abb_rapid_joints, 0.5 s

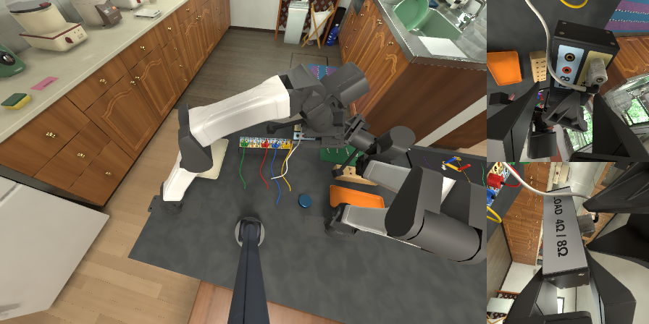R joints -17 -20 159 -65 14 77, 312 -193 220, 50 86 7, -45 20 87, 40. L joints 70 33 41 65 101 -33, 287 -159 244, 39 -53 -75, 89 -1 46, 75. Camera -92 9 631, 53 7 -85, 13 -99 0
T_ROB_R: MoveAbsJ [-16.9,-19.9,158.6,-64.9,13.9,76.6], vmax, fine, tool0;
T_ROB_R: g_MoveTo 39.8;
T_ROB_L: MoveAbsJ [69.8,33.3,41.2,65.4,100.5,-32.6], vmax, fine, tool0;
T_ROB_L: g_MoveTo 75.0;

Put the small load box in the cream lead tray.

T_ROB_R: g_MoveTo 29.7;
T_ROB_L: MoveAbsJ [68.7,33.5,41.2,64.9,99.4,-32.6], vmax, fine, tool0;
